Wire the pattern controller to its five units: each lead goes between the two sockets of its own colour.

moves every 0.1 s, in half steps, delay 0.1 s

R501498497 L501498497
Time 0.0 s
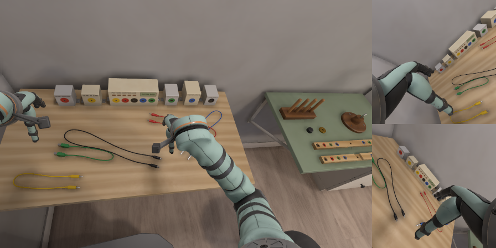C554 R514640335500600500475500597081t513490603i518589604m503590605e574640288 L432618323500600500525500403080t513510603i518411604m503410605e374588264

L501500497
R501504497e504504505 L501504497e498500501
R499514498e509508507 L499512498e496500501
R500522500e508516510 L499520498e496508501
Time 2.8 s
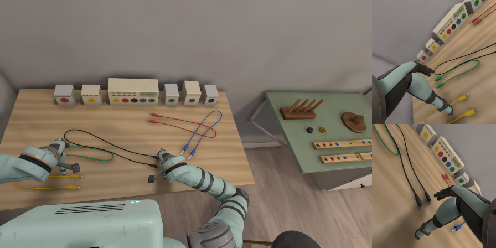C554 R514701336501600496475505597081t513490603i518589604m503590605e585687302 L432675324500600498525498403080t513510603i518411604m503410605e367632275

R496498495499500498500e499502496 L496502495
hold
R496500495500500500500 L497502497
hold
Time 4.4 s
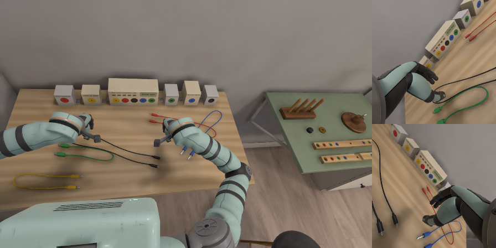C554 R515672356500600499475501597029t513519605i518560606m503560605e581669320 L444673350500600499508499400029t513482605i518440606m503440605e381638291

Rt500505499i500494499m500496499 Lt500494498i500506498m500504499
R499498498t500501500i500499500m500499500 Lt500498500i500501500m500501500
Rt500501500i500501500 Li500499500
hold
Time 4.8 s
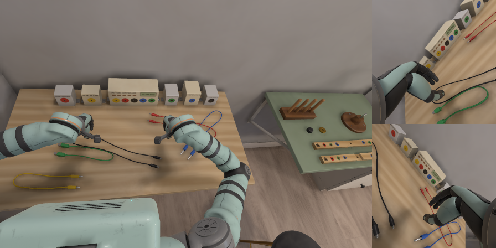C554 R515672358500600499475501597024t513521604i518557605m504558605e581669320 L444673350500600500508500400023t513479604i518443605m504442605e381638291

hold
R499496496 L499496496
R498494494 L501494496
hold
hold
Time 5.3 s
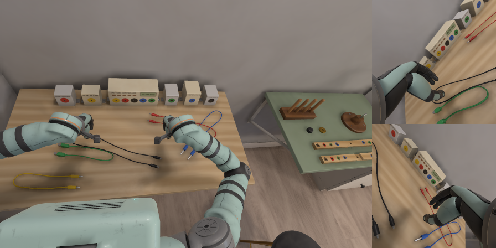C554 R515671358500600500475501597026t513520605i518559606m504558605e581668321 L444673350500600500508500400025t513480605i518441605m504442605e381638291

hold
R499496498 L499496498
Re498504505 Le499508503
R501496497e500504511 L499496496e498510505
R501496497e504500516 Le497510510
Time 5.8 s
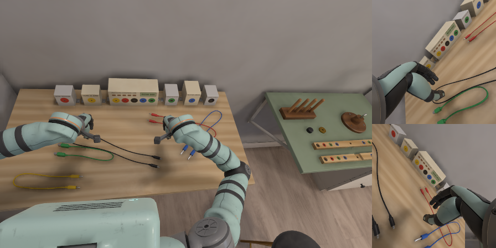C554 R515671357500600500475500597026t513520605i518559606m504558605e581668321 L444673350500600500508500400025t513480605i518441605m504442605e381638291

R499494498e506496521 L499494498e498512511
Re506494523 Le497514514
Re507494525 Le497514514
Re507494525 Le497514516
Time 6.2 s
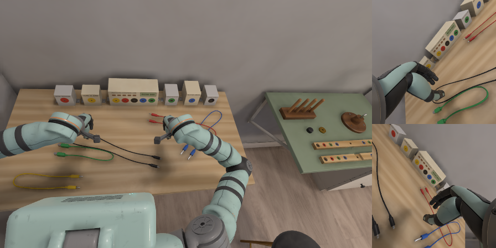C554 R515671358500600500475501597026t513520605i518559606m504558605e582667325 L444673350500600500508500400025t513480605i518441605m504442605e380641293

Re507494525 Le498516518
Re504494524 Le498516518
Re504496522 Le497516516
Re503498520 Le500516517
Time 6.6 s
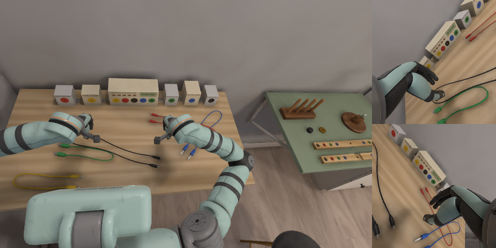C554 R515671358501600500475501597026t513520605i518559606m504558605e584665330 L444673350500600500508500400025t513480605i518441605m504442605e379644296

Re500500519 Le500518517
Re500502517 Le500518517
Re498504518 Le499518515
Re497508516 L501498497e499520515
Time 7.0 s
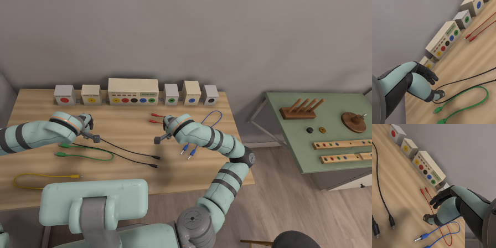C554 R515671358500600500475500597026t513520605i518559606m504558605e585664334 L444672350500600500508500400025t513480605i518441605m504442605e379647299

R499498498e496508512 Le500518513
Re497508510 L499498498e501512508
Le501514508
hold
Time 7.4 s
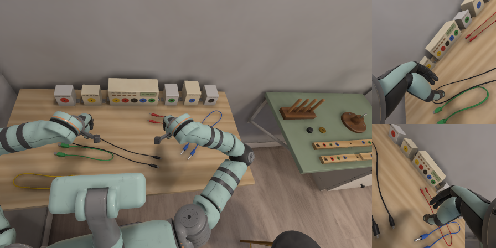C554 R515671358500600500475500597026t513520605i518559606m504558605e585664336 L444673350500600500508500400025t513480605i518441605m504442605e379649302

hold
hold
hold
hold
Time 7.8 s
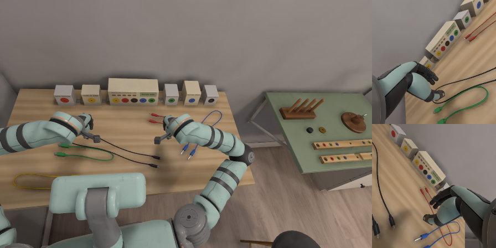C554 R515671357500600500475500597026t513520605i518559606m504558605e585664337 L444673350500600500508500400025t513480605i518441605m504442605e379650302

hold
hold
R495500498501498502500
R490504497499498503500e499506503
R489506498497498503500e500500500
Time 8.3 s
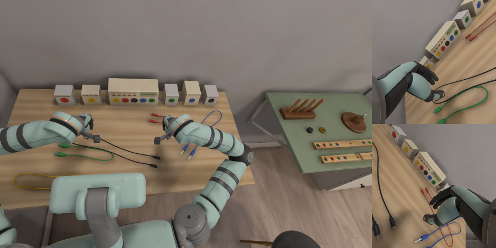C554 R514672358499600500474500597026t513520605i518559606m504558605e585665337 L444673350500600500508500400025t513480605i518441605m504442605e379650302

R485506499498496505500e500502500
R479508501496494508500e498502501
R474508503497494510500e498500501
R470510505498492511500e499496498
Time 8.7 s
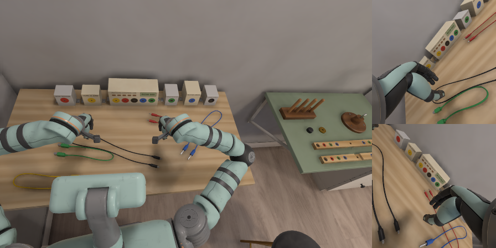C554 R510674358495600497471502596026t513520605i518559606m504558605e585663336 L444673350500600500508500400025t513480605i518441605m504442605e379650302

R464510507500490513500e502498499
R461508510503486514500e500498500
R459506515506484517500e503496497
R456504518509482520500e505498496
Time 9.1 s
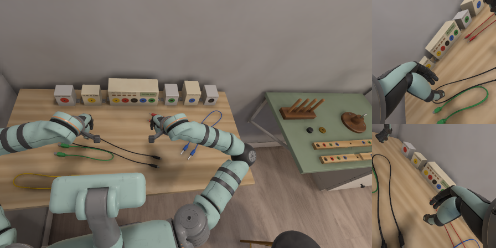C554 R502676361486599497463498593026t513520605i518559606m504558605e586662336 L444673350500600500508500400025t513480605i518441605m504442605e379650302

R454502521514478521500e505498496
R453498523521474522500e506494494
R454496525527472522500e506494494
R456492526533468520500e506494494
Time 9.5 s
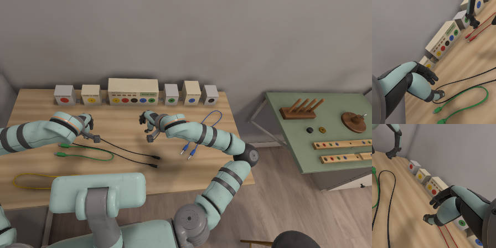C554 R491677366471596505449480583026t513520605i518559606m504558605e587659334 L444673350500600500508500400025t513480605i518441605m504442605e379650302

R459488523537464521500e508496493
R466486517544462520500e509492490
R470488511547460519500e510498492
R475488502551456518500e509494490
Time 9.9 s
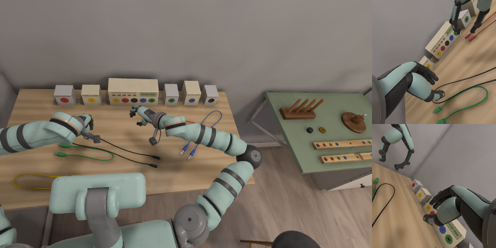C554 R482675372454586522434450556026t513520605i518559606m504558605e589657332 L444673350500600500508500400025t513480605i518441605m504442605e379650302

R484490491555454516500e509494490
R489488476559452517500e508494493
R474468469576446515500
R455446457597436510500
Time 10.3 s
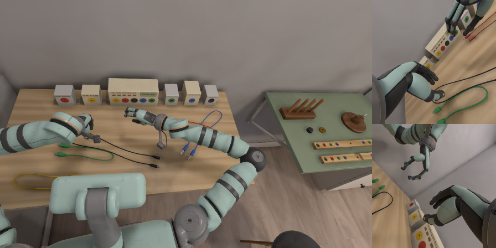C554 R478672370434566537430429502026t513520605i518559606m504558605e592656329 L444673350500600500508500400025t513480605i518441605m504442605e379650302

R452454439606430504500
R463476428604426499500
R480504426598424490500e455468523
R500530434593424481500e456462518
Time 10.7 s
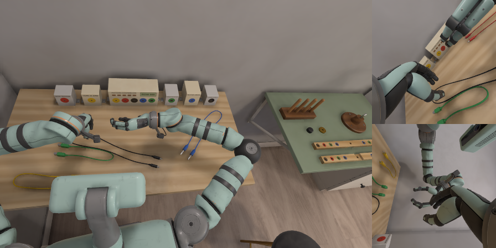C554 R468664357412534534454462420026t513520605i518559606m504558605e585650334 L444673350500600500508500400025t513480605i518441605m504442605e379650302

R518546451588424473500e456460514
R536556470578426463500e455456510
R552558492569432456500e457456505
R566550512562438448500e458458502
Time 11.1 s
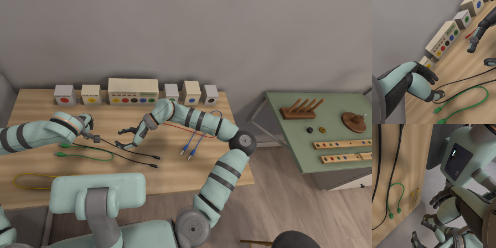C554 R474676347410542505507526404026t513520605i518559606m504558605e576641336 L444673350500600500508500400025t513480605i518441605m504442605e379650302

R577534530554446442500e459456498
R584516540545456441500e460456495
R592502537531466440500e468462493
R600490530519476442500e476464487
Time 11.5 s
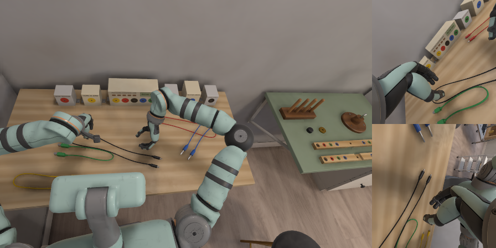C554 R493684354435576495557544430026t513520605i518559606m504558605e569632335 L444673350500600500508500400025t513480605i518441605m504442605e379650302

R600480524512486445500e484468485
R591470516508494450500e484472486
R578466510503500456500e486474486
R566462506501506461500e485476488
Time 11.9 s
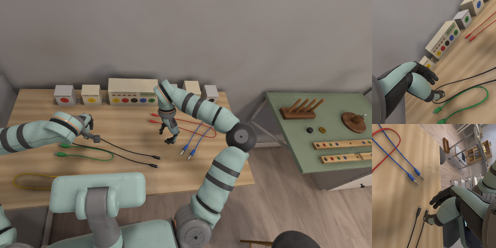C554 R516680359469595497576522439026t513520605i518559606m504558605e567625331 L444673350500600500508500400025t513480605i518441605m504442605e379650302

R553462500501508468500e488480490
R544466497501510474500e490482491
R535470498501510478500e491486493
R526474497503510484500e489488493
